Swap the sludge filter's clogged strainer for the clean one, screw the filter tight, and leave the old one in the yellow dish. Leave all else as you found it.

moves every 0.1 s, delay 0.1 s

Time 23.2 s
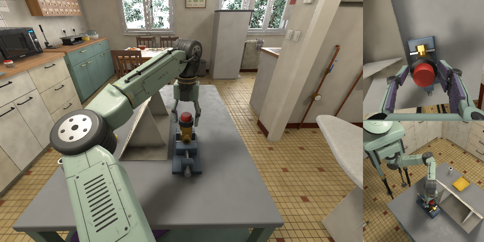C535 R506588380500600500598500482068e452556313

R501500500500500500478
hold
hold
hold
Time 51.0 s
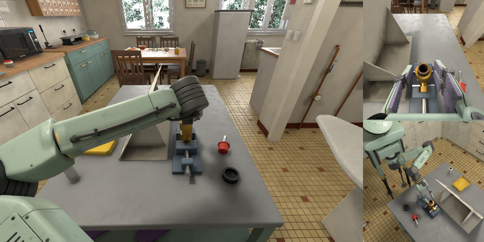C535 R506581376502564577600500497049e427559287

R499506505
hold
R500500500
R500500499500500500471
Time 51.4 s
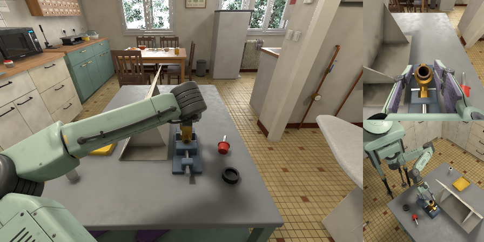C535 R506583378502564577600500497049e427560287

hold
hold
hold
hold
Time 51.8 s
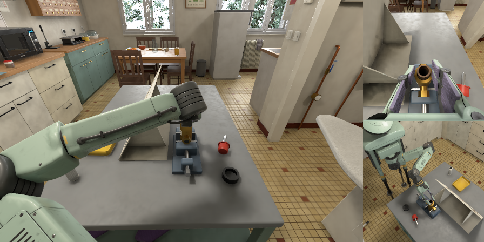C535 R506583378502564577600500497032e427560287

hold
hold
hold
hold
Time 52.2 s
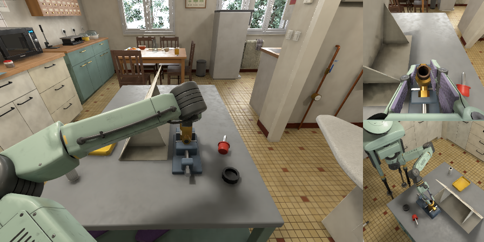C535 R506583378502564577600500497031e427560287

hold
R501487500
R501473500e504485498
R500463500e506480497
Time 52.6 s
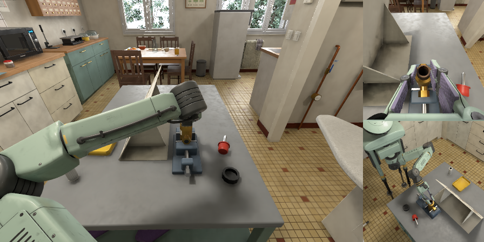C535 R506580378502564577600500497031e428557287

R499459500
R499459500
R498459501e507492506
R493457502500499500500e507497509
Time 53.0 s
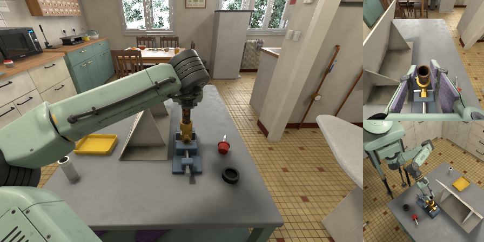C535 R506563378502564576600500497031e431551287

R485455503500497500500e508495508
R475450505499495500500e509494509
R467445506499493500500e510487505
R464446507499492501500e511479499
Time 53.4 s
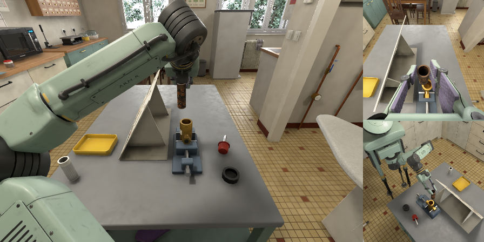C535 R498543379499566575600499502031e434548291

R460446507500491501500e512473494
R453456506500491501500e508478491
R444468505499490500500e502486488
R439492504500488500500e491499486
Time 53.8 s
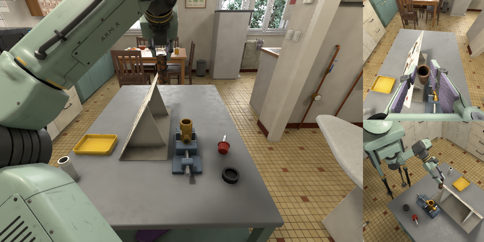C535 R480523382489567573599500514031e437539287

R439514502500488501500e483511484
R439532501500488502500e476521481
R445541499500489501500e476526481
R450547498500490501500e476529481
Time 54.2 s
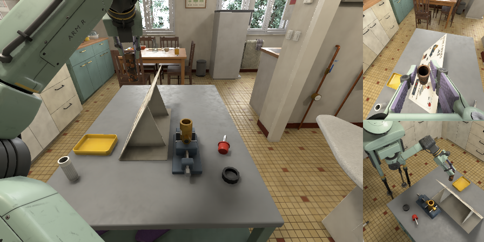C535 R455530383477567570595501530031e429547280

R454550498500491501500e477533481
R455552498500492500500e479533480
R456553497501492500500e481533479
R457553497501492501500
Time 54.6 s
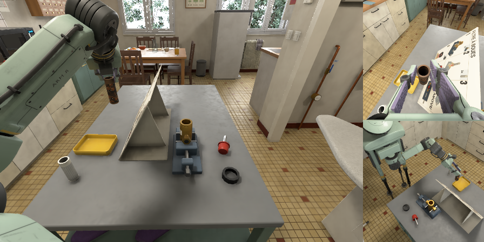C535 R435551383468566567591501542031e420560272

R458552497501493501500
R458552497501493501500
R461552497501493501500e491531483
R471549498501494500500e494527487
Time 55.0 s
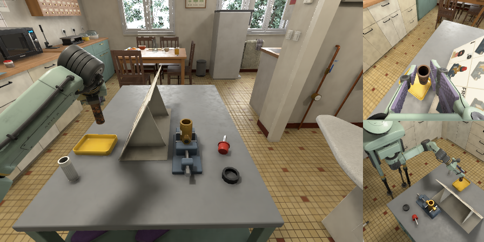C535 R418573382460565565586502552031e415574265

R483542499e496523490
R493530499500499500500
R498516499
R500506499
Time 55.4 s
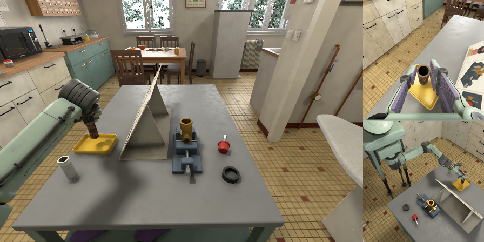C535 R411587381457564564584501555031e413581261

hold
R500500500
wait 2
R500507500
R500515500501500500500
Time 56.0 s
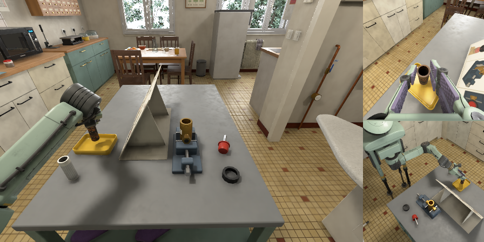C535 R411588381457564564584502555031e413582261

R500519500
R500517500501500499500
R500511500
R500508500
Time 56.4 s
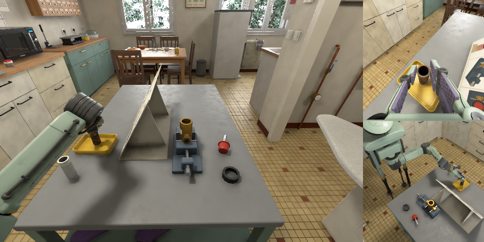C535 R411595381457564564583501555031e413586260

hold
hold
R499501500500500500523
hold
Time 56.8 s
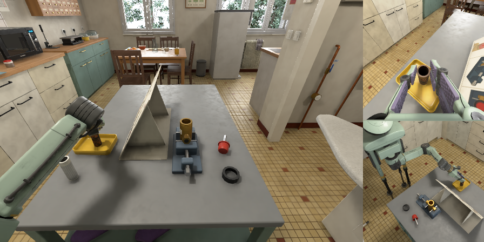C535 R411596381457563564583500555031e413587260

R500501500
hold
hold
hold
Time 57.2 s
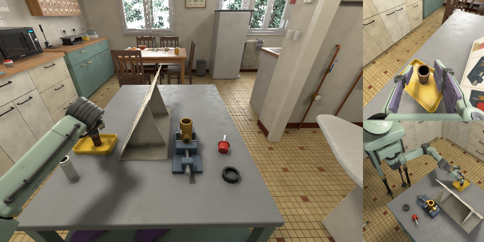C535 R411597381457563564583500555054e413587260

hold
hold
R502488496
R505476491
R508469483
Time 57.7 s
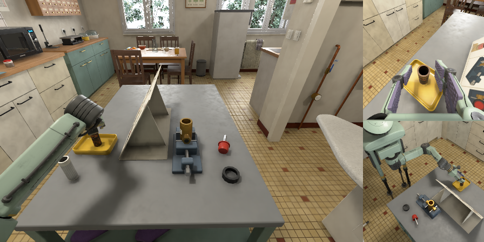C535 R412592379457563564583500555054e413585259

R508470475500498499500
R504481460499495499500
R501493445498493499500e497495461
R499501435498492499500e498501450
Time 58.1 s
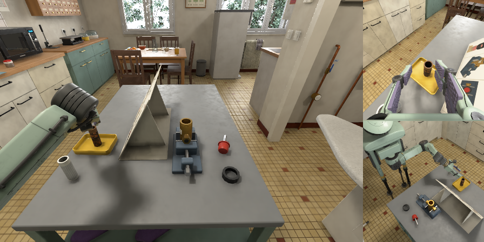C535 R414584364454564561580500560054e412581249

R499502434499491499500e501503450
R498504441499491499500
R498503451499493499503
R499503467499495499500
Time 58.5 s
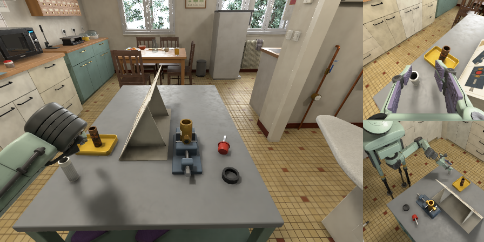C535 R413585339448565556573500568054e413584230

R500502482499497499500
R500501493
hold
R500500499
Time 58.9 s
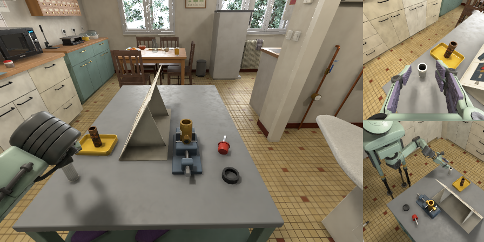C535 R413586334447565554571500570057e413585227

hold
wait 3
R496507503500500500497
R493514506500500500494
R491518508
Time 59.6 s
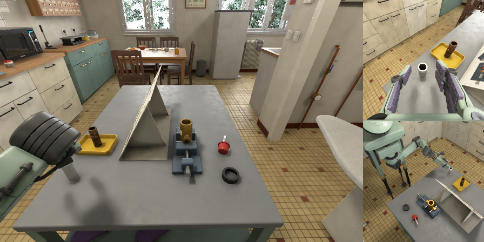C535 R412588335447566554571500570056e413587227

R491518508500500500496
R490518508
R491517507
R493514505
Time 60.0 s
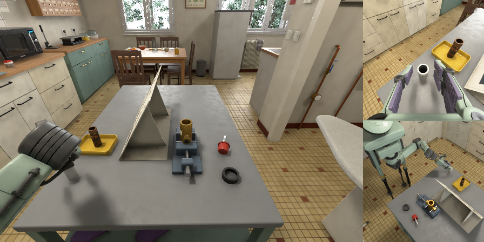C535 R408595339447566554571500570049e413592227

R496509503
hold
hold
R500500500500500500471
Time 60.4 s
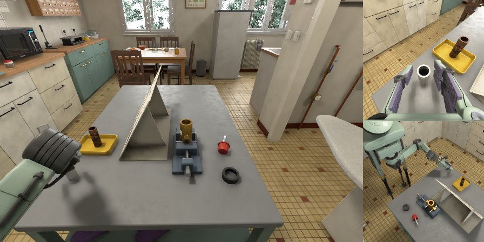C535 R407598340447566554571500570049e413593227

hold
hold
hold
hold
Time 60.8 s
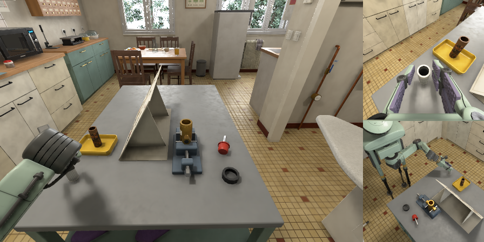C535 R407598340447566554571500570033e413593227

hold
hold
hold
hold
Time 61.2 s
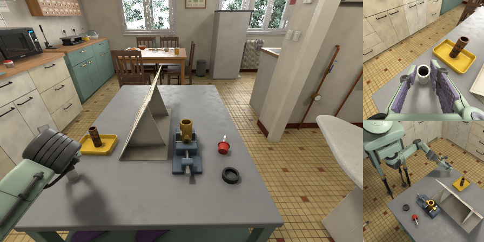C535 R407598340447566554571500570031e413593227

hold
R501488500
R505475500
R516467498499502500500e497475506
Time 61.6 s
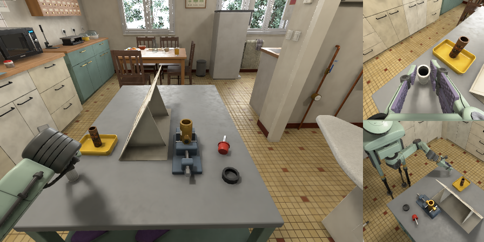C535 R407595340447566554571500570031e413590229

R530466497499505499500
R547474495498508499500
R558483494498510499500
R563488493498512499500e499485512
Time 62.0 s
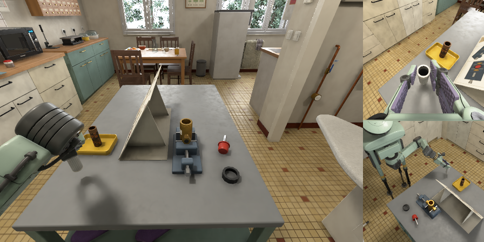C535 R422583338452567557577501564031e412581233

R564489493498512498500e500481516
R565488493498512498500e502468511
R564489495498512498500e504463512
R564488499499513498500e505467522
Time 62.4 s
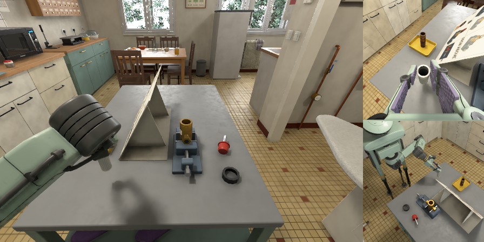C535 R448578334463569562586501550031e413569238

R565487504499514499500e505472534
R564486511500515499500e507475542
R561485518501515499500e510476545
R556483529501514499500
